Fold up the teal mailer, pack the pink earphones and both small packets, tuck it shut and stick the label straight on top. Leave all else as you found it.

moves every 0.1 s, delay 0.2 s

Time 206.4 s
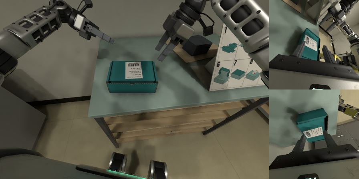C551 R525558341457590500501500400060e589540290 L478554360587541475501447415059e408540306 E510551

done
